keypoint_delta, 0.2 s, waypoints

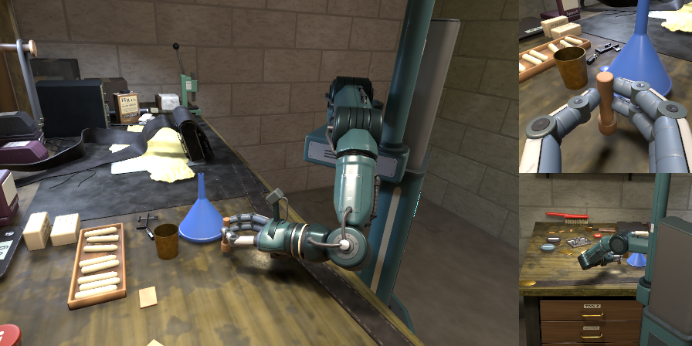R -42 346 515, -88 16 45, 46 0 89, 7, tips 0 -11 122, 10 12 123, -10 11 123. Camera 414, 2 40 92, 100 -4 0

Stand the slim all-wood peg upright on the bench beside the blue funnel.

R500501500504498507497498493t500512495i500490496m500490496
